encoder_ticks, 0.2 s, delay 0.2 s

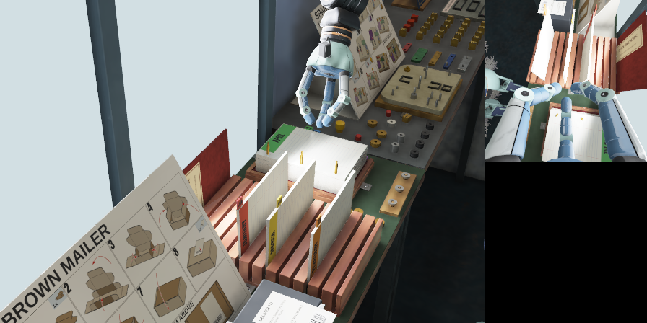R joints -4 23 107 41 65 -14, 398 177 221, -25 58 -77, 94 -2 -33, 19, tips 0 -18 146, 15 9 147, -15 9 147. Torso joints 289. Base. Camera -257 1131 894, 55 -62 -56, -74 -67 0
2005,2310,3262,2509,2791,1893,19,0,-18,146,15,9,147,-15,9,147,289,0,0,2048

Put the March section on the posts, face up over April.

1849,2245,3305,2427,2645,1928,19,0,-18,146,15,9,147,-16,9,146,289,0,0,2048
